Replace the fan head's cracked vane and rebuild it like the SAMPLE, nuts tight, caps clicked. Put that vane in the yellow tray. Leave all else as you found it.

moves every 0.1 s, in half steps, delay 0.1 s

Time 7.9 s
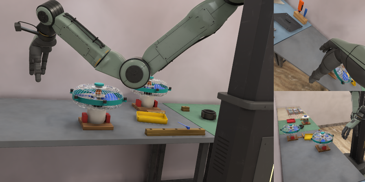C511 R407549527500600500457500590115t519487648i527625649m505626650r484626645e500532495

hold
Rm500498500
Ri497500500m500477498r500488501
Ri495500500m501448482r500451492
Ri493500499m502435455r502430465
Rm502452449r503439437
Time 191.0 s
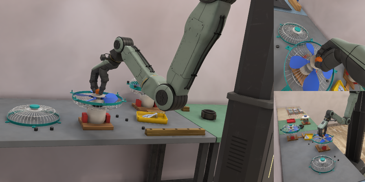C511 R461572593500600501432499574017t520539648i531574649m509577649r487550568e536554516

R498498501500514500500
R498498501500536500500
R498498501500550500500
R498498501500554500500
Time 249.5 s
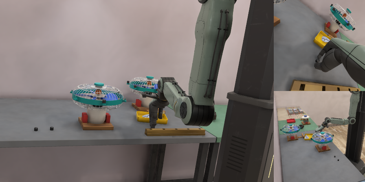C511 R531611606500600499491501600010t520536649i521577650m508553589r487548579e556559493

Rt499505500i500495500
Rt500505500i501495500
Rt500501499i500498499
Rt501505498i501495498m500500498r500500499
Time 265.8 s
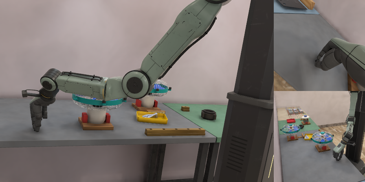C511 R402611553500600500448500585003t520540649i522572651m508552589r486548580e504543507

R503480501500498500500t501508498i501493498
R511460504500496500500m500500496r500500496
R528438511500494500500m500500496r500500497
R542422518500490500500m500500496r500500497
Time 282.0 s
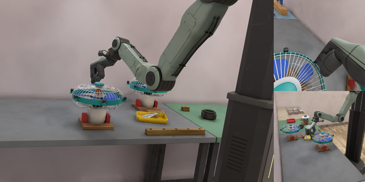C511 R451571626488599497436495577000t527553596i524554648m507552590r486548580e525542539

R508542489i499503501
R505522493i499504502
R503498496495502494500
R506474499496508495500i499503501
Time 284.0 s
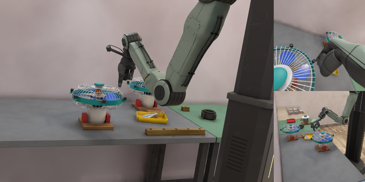C511 R485566617490599501510500600000t527553596i523558649m507552590r486548580e535551524

hold
hold
R494512501
R489522501
R494522501
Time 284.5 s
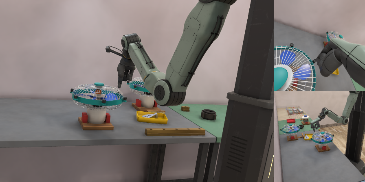C511 R484568617490599501510500600000t527553596i523558649m507552590r486548580e535551524

R497518499
R499524498
R500532496
R500544491i500501500
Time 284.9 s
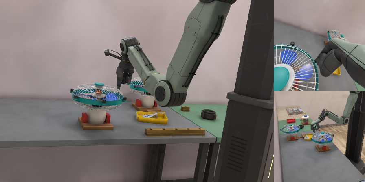C511 R484571618490599502510499600000t527553596i523556649m507552590r486548580e535552522

R499554489497498499500
R499556489
R498556487i500501500
R496556487i500502501
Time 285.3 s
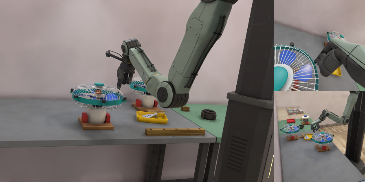C511 R484571618487599505510496599000t527553596i524554647m507552590r486548580e537552521

Ri499503502
Ri499504502
R495552485i499503501
R495536489i499506502
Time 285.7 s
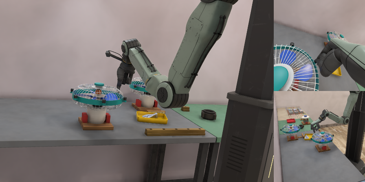C511 R484571618487599505510496599000t527552597i524555648m507552590r486548580e537552521

R497518495
R499496498494496496500
R499472498496492497500i499504501
R504450489499480498500i500502500
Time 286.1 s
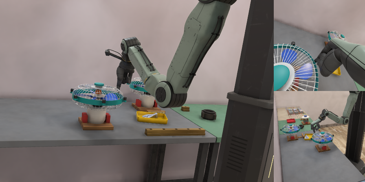C511 R484570617489599502507499600000t527553596i523559650m507552590r486548580e536552522

R511442477498470501500i500499500
R517454465498466501500i500497499
R518468458500466500500i501495499
R519480456500466500500i500498500
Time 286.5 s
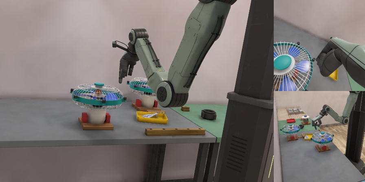C511 R486559611489599499485499599000t527553596i523559649m507552590r486548580e537552523

R520488453497466499500
R520492453498466501500
R520498450498466501500
R520506450500466500500
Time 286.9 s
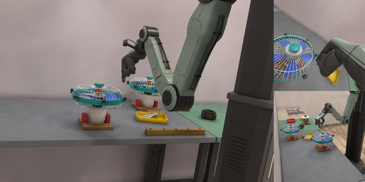C511 R490556601490599497460499592000t527553596i523557649m507552590r486548580e543554518

R519516451499464498500
R517528456497466499500
R514536464498468501500
R510538480498476501500
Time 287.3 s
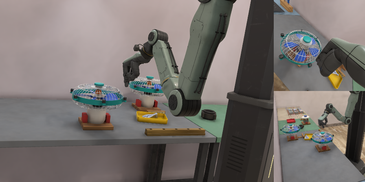C511 R494560591492600495440499580000t527553596i523557649m507552590r486548580e548556511

R505532491498484501500
R501516497
R500506500
hold
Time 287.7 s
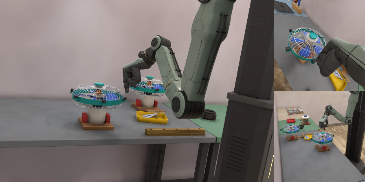C511 R495566588492599493430499571000t527553596i523557649m507552590r486548580e551557507

hold
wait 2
R497512495499498498500
R494522492
R495522494
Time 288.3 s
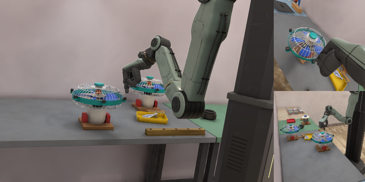C511 R495566588492599493430500571000t527553596i523557649m507552590r486548580e551557507

R498518496
R501522497
R504528498
R505536497
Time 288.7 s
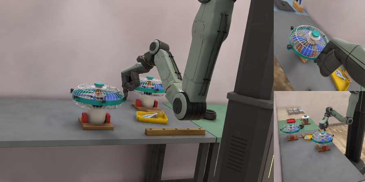C511 R494571587492599493429500571000t527552597i523556648m507552590r486548580e552558504

R506546495i499503501
R506546495
hold
Ri499505502
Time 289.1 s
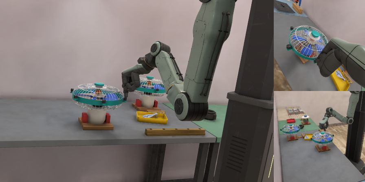C511 R495571587490599494429497571000t527552597i524554648m507552590r486548580e552558503

R505546493i499506502
R505544493i499507502
R505528496
R501506497
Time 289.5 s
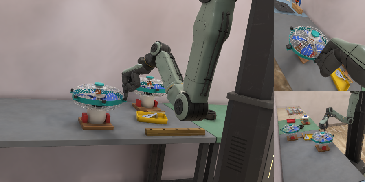C511 R494571587490599494429497571000t527552597i524554648m507552590r486548580e552558503

R495480498i499507502
R490456494i499507502
R478446477i499503501
R465452459i500501500
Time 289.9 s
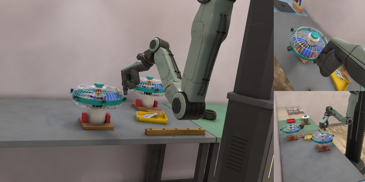C511 R494568587492599492429500571000t527552597i523558649m507552590r486548580e551558506

R447474441499498498500i500498500
R434494432500494500500
R435510429500490500500
R443520436500488500500
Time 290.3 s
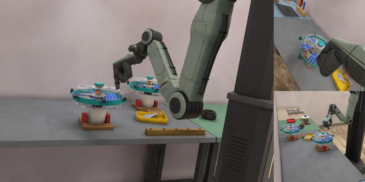C511 R483560574493600493428500569000t527553596i523559649m507552590r486548580e548558505

R460526455
R479526475498496501500
R491516491
R497506499499498503500
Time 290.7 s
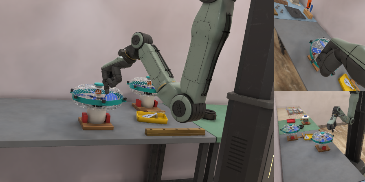C511 R474565564495600493424501565000t527553596i523557649m507552590r486548580e550558500

hold
hold
hold
hold
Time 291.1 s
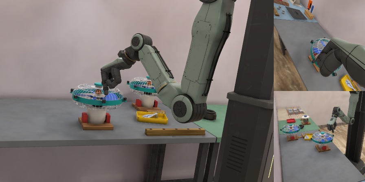C511 R473566564493599492423500564000t527553596i523557649m507552590r486548580e550558499

R497512495
R494522492
R495522494
R498518496
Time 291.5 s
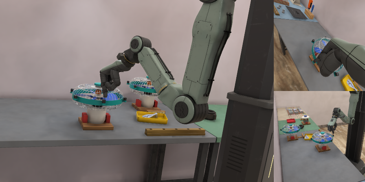C511 R472569563494599492424500564000t527553596i523557649m507552590r486548580e551558498

R501522497500502500500
R504528498
R505536497
R506546495i499503501
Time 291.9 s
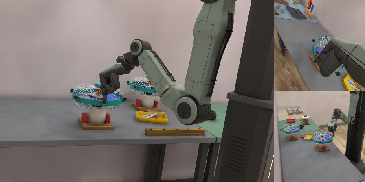C511 R472571562492599493424498565000t527552597i524555648m507552590r486548580e553558496

R506546495
R506546495
Ri499505502
Ri499507502
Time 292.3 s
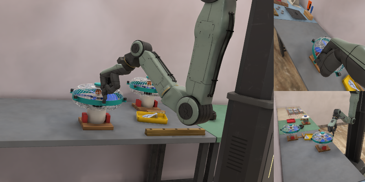C511 R472571563490599494424497565000t527552597i524554648m507552590r486548580e554558495

R508544494
R505528496i499506502
R501508497497498493500i499507502
R499484498498494496500i499507502
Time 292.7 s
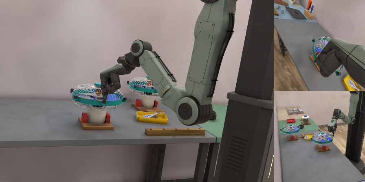C511 R473571562492599493424498565000t527552597i523556648m507552590r486548580e554559496

R500460496500490500500i499506502
R506436486503482505500i499503501
R512428474504472509500i500499500
R514432473504468509500
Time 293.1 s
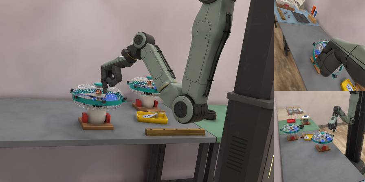C511 R473563561491599492419497559000t527553596i523561650m507552590r486548580e551558499

R514436473504468509500
R515436471504468509500
R516438468504468509500
R516446468502472508500
